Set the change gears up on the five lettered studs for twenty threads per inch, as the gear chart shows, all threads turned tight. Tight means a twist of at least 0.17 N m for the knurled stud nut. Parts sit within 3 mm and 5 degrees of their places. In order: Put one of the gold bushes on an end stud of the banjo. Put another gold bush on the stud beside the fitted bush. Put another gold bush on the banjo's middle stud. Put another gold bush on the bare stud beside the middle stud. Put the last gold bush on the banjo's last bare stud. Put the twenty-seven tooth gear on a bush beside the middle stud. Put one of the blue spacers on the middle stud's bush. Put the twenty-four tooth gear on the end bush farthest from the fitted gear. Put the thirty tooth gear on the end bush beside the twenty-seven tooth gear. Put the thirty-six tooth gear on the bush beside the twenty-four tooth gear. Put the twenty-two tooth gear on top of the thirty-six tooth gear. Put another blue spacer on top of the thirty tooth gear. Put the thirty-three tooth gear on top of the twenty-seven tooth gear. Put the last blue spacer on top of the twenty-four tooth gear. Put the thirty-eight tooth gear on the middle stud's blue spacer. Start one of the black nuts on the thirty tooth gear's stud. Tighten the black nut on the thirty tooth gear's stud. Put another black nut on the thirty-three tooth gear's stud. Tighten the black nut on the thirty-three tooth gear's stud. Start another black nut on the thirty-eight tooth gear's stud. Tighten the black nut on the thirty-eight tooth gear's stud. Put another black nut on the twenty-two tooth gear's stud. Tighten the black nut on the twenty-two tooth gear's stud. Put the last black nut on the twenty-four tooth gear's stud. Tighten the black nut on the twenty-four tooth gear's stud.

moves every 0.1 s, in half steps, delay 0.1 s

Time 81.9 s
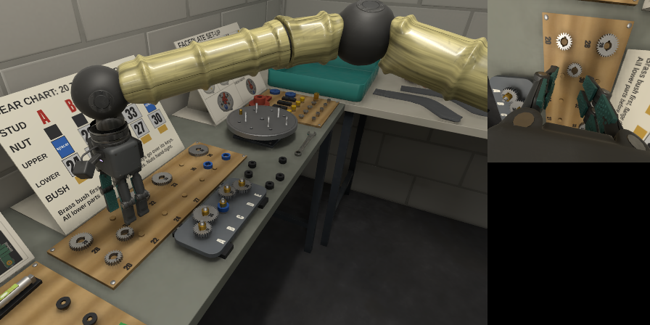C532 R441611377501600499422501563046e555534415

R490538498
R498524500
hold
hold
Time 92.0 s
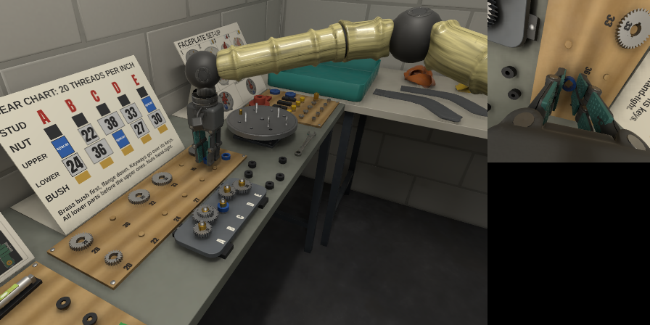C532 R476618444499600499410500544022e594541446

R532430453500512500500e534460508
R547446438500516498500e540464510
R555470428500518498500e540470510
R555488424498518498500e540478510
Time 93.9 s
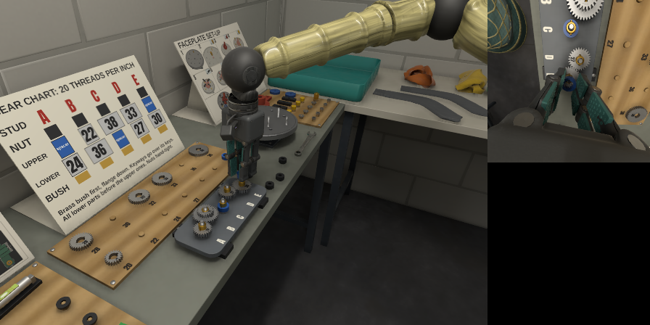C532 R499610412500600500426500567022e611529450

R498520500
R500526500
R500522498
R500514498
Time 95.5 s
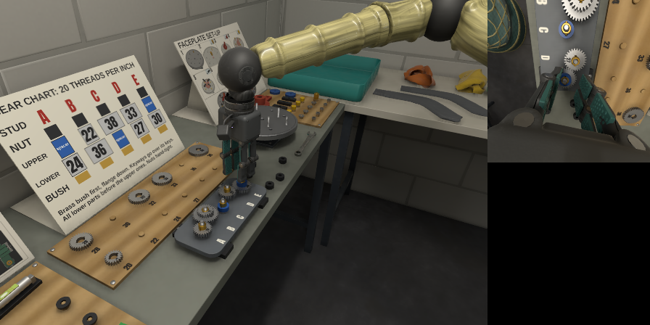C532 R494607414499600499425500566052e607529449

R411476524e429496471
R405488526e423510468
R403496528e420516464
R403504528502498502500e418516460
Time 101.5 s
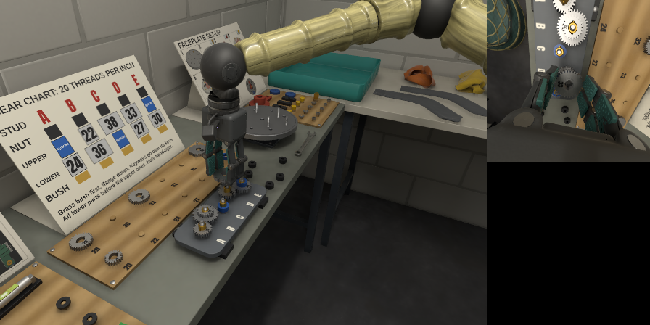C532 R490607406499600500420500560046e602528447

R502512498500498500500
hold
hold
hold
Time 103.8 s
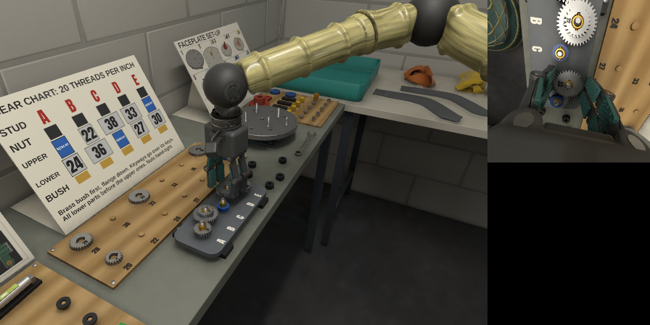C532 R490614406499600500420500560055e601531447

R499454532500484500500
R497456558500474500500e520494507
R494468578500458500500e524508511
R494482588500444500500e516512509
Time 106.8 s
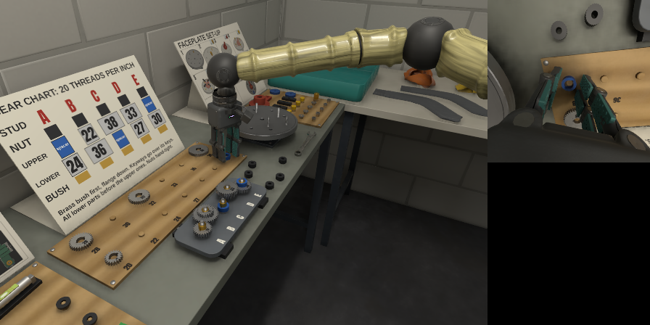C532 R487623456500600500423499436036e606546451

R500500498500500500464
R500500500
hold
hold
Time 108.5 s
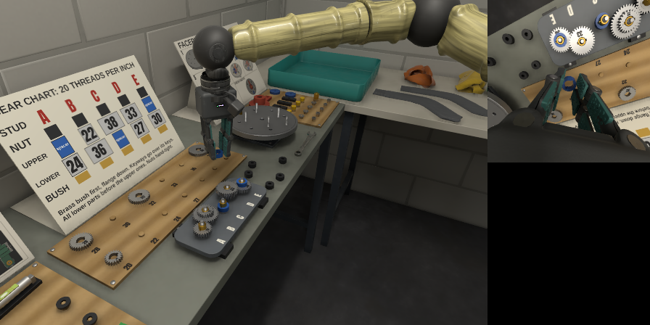C532 R483601418499600500406500465023e600532446

R489500393498530500500e465484480
R491500393498530500500e461486478
R489500393498530500500e457484474
R489504397500526500500e455488472
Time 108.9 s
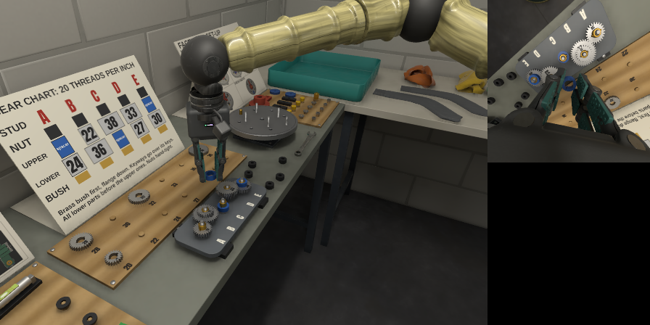C532 R482602397499600500401499485023e593529443

R490508403500522500500e457494474
R492518420498518500500e459500476
R495528442498512500500e469506483
R497532468500508500500e480512491
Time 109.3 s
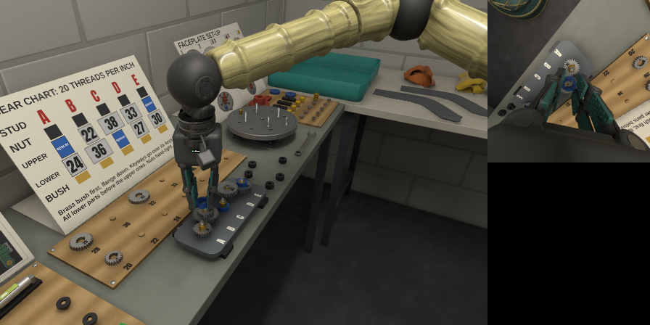C532 R480606376500600500400500502023e582528436

R499526488
R500514498
hold
hold
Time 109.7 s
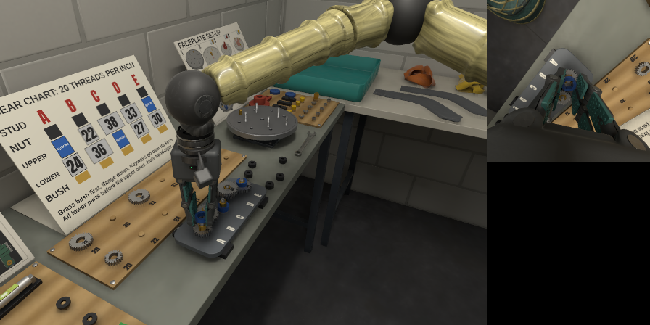C532 R479609375500600500400500503023e581529436

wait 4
R500504498500502500500
R500510498
R500520500500502500500
R500528500
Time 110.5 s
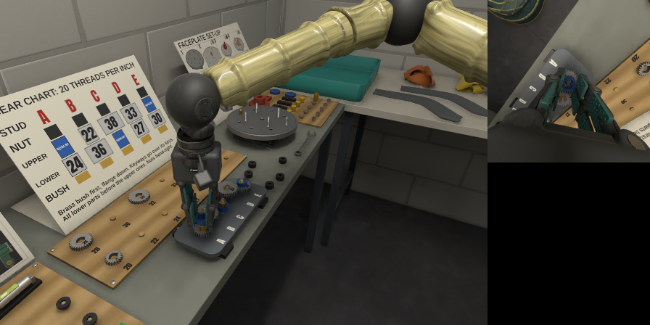C532 R479612375500600500400500505023e580530436

R500524500
R500512500
R500504500
hold
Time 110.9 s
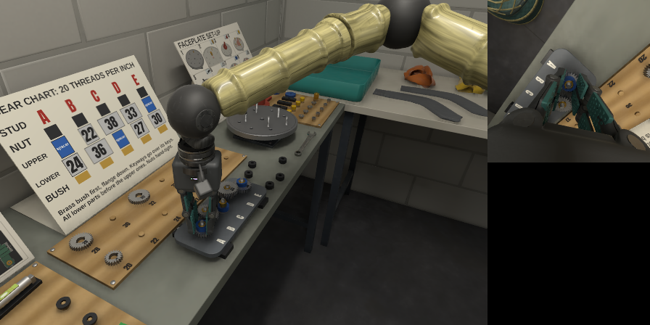C532 R479615375500600500400500505023e580531436

hold
R500500500500500500510
R500500500500500500508
hold
R500500498
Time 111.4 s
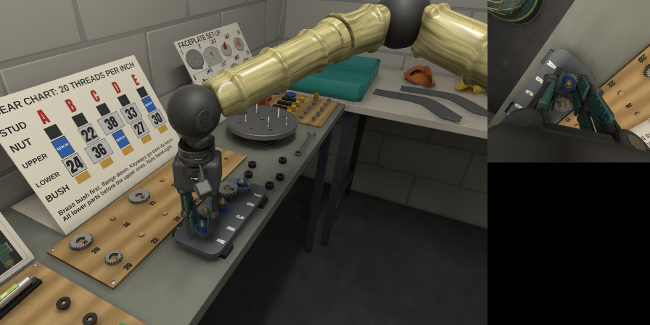C532 R479615375500600500400500505031e580531436

R500488500e506502504
R500468502e506494502
R497452522500500500539
R494446552
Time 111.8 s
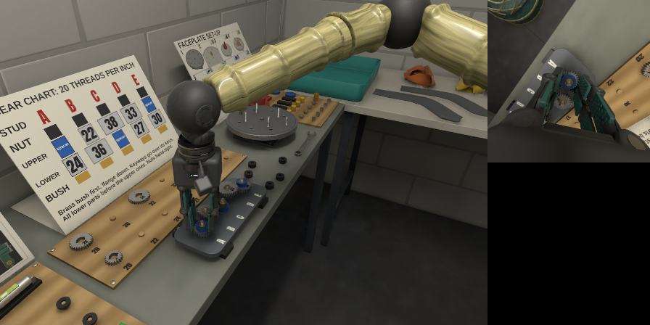C532 R479612375500600500400500505031e581531436

R490456578500502500500e529490515
R488472594500504500500e529500517
R487486602500506500500e527506517
R487492604500506500500e521510515
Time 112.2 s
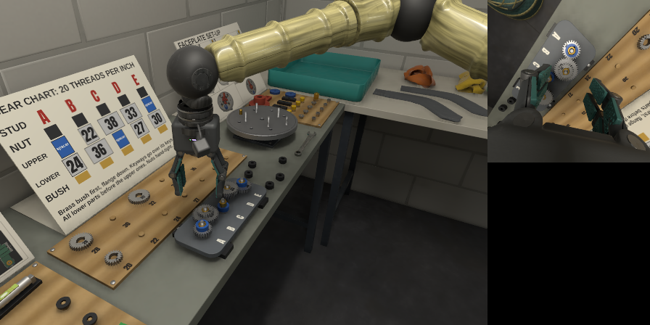C532 R477603391499600499400499506070e587528439

R487498606500506500500e517512513
R485500605500508500500e516512511
R485500603502508500500e510514508
R487500604502508500500
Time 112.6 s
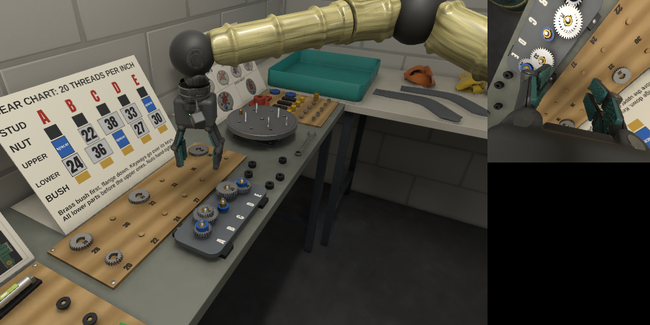C532 R474602414500600498401500511070e591531442

R487502606502508500500
R487504606502508502500
R487508604502508502500e494520502
R485512603502508500500e486528497
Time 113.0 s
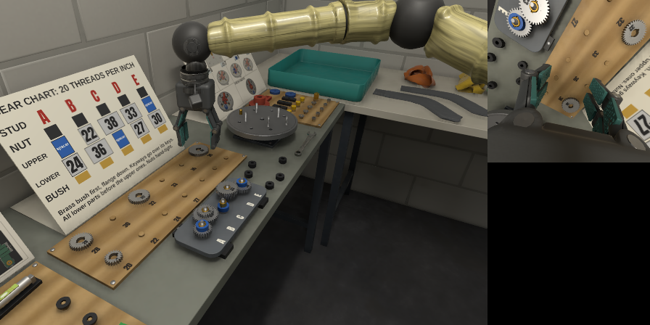C532 R471602438500600499402500517070e591533443

R486524597502508500500
R488536592502506500500
R491544574502504500500
R492552550502504500500
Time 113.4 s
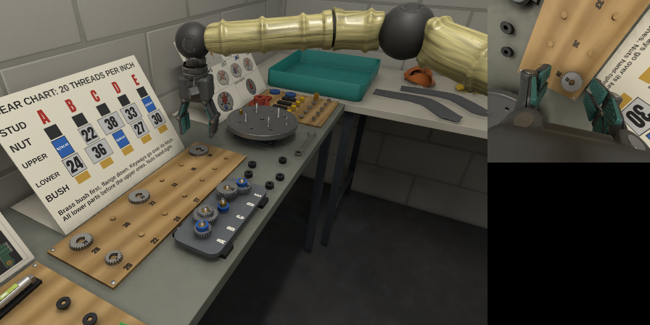C532 R468608463500600498403500523070e585541441

R495548526e490530498
R498538508e498522500
R498524502e500512500
Re502506500
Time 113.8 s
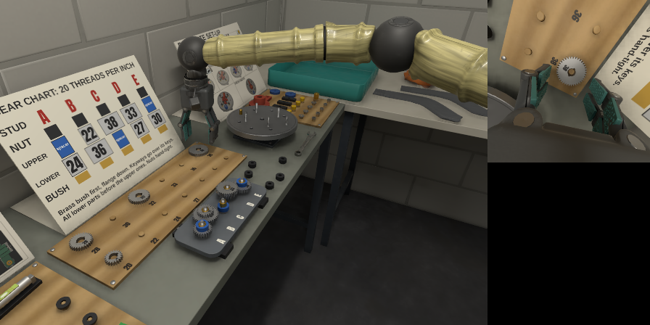C532 R467618468500600499403500525070e583546440

hold
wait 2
R500500498
hold
hold
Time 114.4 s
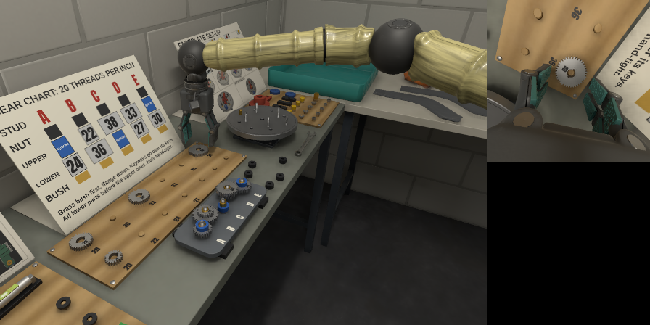C532 R467619468500600499403500525070e583546440

R500508498
R500516498
R500518500
R500514500
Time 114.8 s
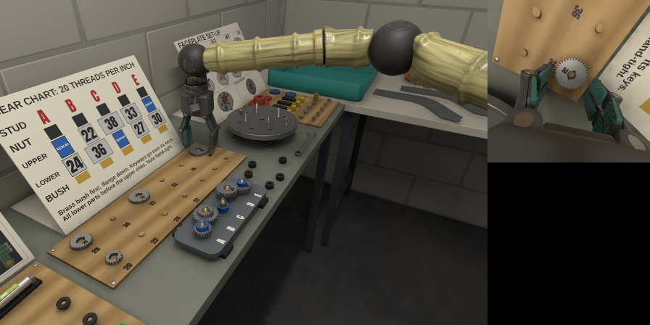C532 R467621468500600499403500524070e583547440

R500512500
R498510498
hold
R500500500
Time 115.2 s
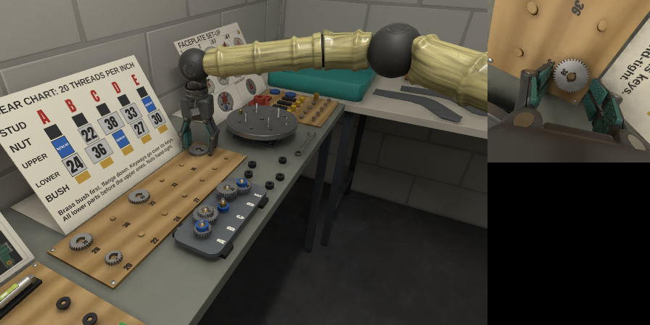C532 R467624468500600499403500524070e583548440

R502498500502502500460
R500498500502502500460
R500498498500500500460
R500500498500498500460
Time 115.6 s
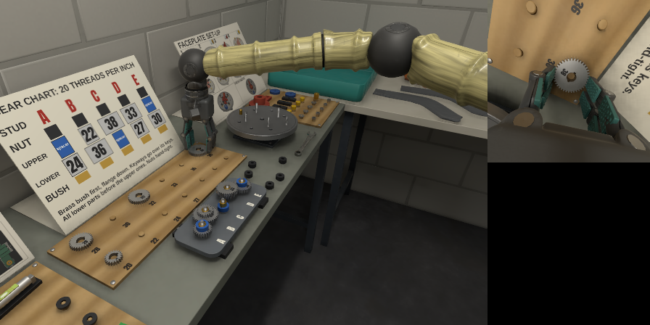C532 R467624468500600500403500525055e583548440

R500500500500500500490
R500500500500500500490
R500500498500500500490
hold
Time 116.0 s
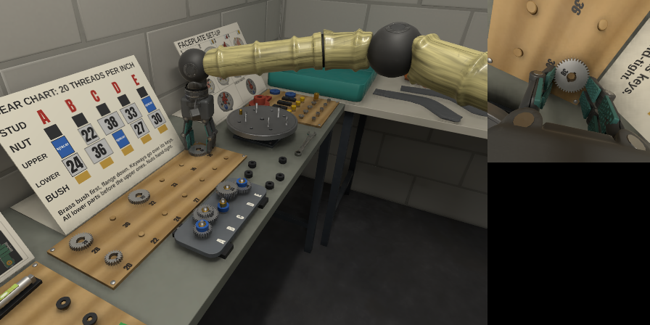C532 R467624468499600500403499525055e583548440

hold
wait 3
R500478498
R500456494500498500500e510486502
R505434480
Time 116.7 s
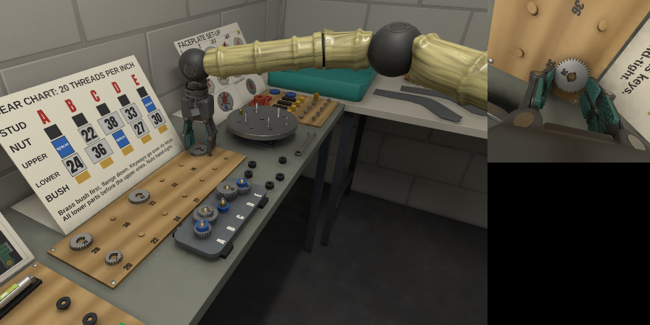C532 R467621468499600500403499525055e584546441

R512428462500498500500
R519432441500496500500
R524446421498496500500e537462514
R526464411498496500500e533474514
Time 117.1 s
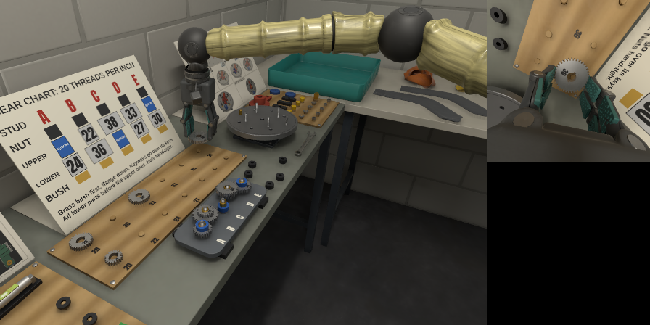C532 R470608460499600501403499523055e589538442

R528476409498496498500e532480511
R528486405498496498500
R528492403498494500500
R529496401498494500500e518486505
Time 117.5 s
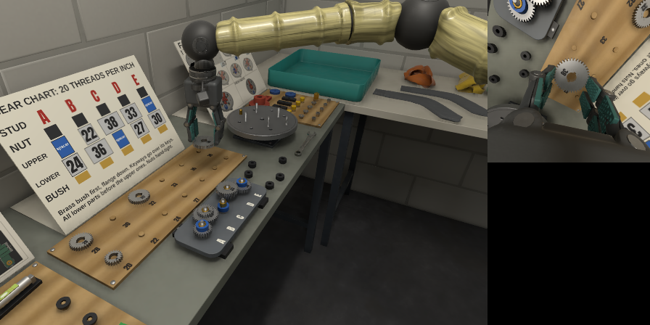C532 R476602440499600500402499520055e596533445

R531498401498494498500e512490503
R528500403e508490500
R528500405498496498500e502490498
R528502407498496500500e500492498
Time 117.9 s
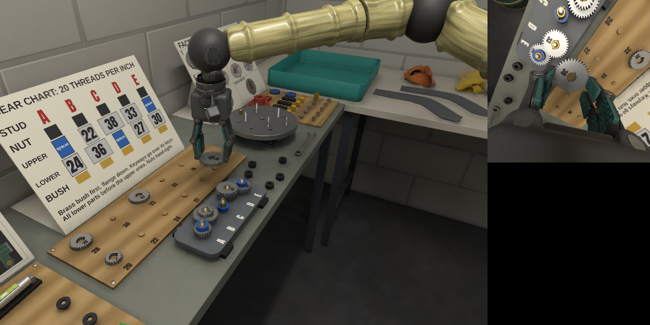C532 R482602418499600500401499516055e599530446

R526510413498496500500e498494498
R519520431e492502498
R514528451498498498500
R509530472
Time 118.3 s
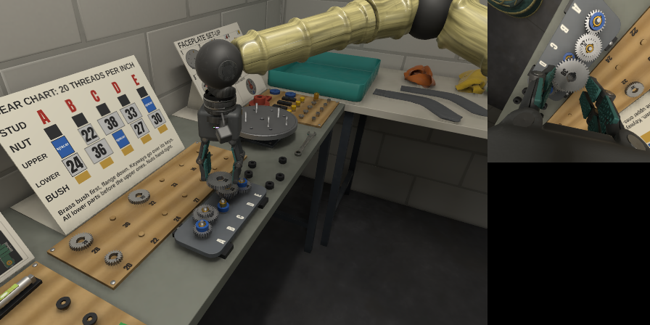C532 R488604400499600500401499513055e598528445

R503524488
R500512496
hold
hold
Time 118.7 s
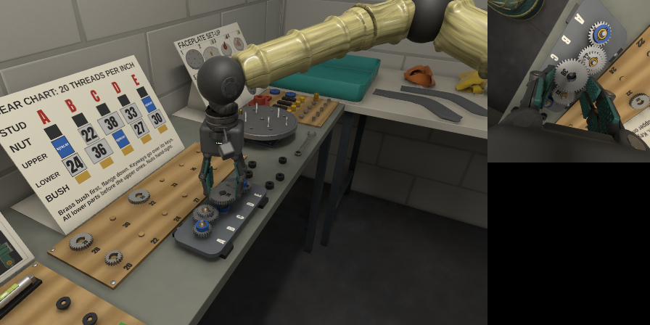C532 R489610396500600499401500512055e597530445

hold
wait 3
R500502500
R500508502
R500520500
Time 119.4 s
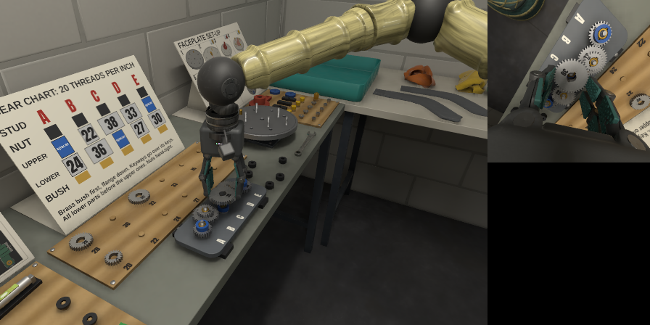C532 R489610397500600499401500512055e597530445

R500528500e500518504
R500522498
R500512498
R500504498
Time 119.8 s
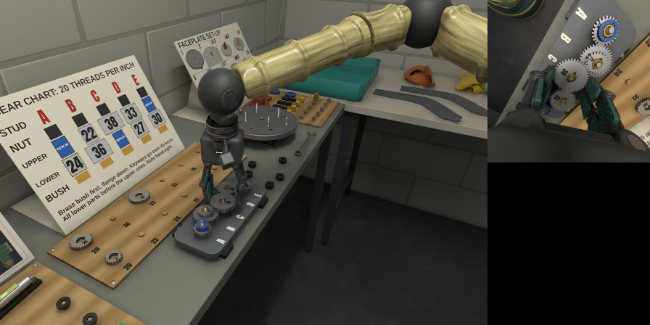C532 R489615397500600499401500512055e597533445

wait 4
R500500500
hold
hold
R500502500500500500510
R500502500500500500508
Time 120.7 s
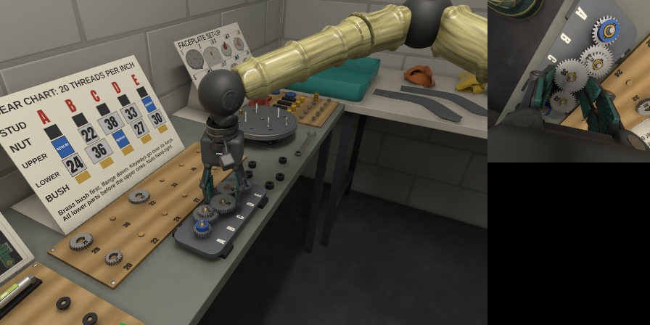C532 R489615397500600499401500512055e597533445

hold
hold
R500488500
R500468502500498500500
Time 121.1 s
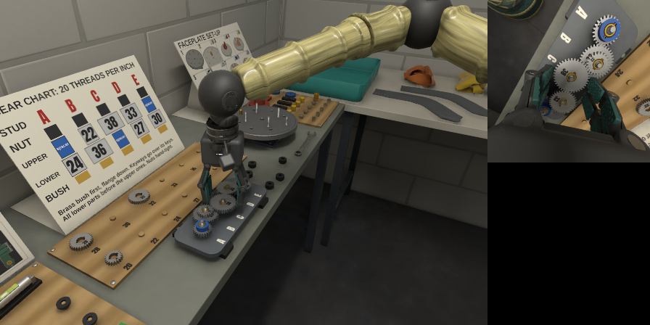C532 R489616397500600499401500512063e597533445

R507456518500496500470e520484505
R518454543500496500500e537488514
R525462569500496500500e549492518
R530474583500494500500e555498521
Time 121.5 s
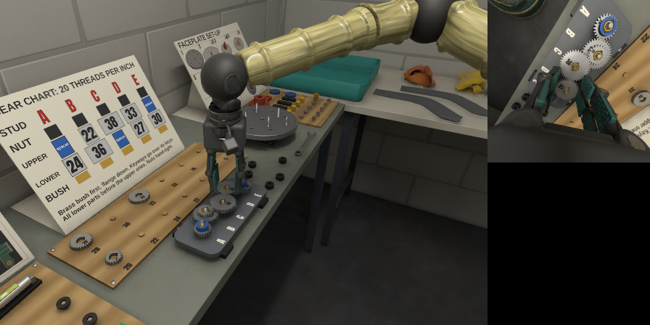C532 R491608401500600499401500510033e601530447

R532492588500492500500e559508523
R532502590500490500500e555512521
R532514588502490500500e547518518
R528528579502490500500
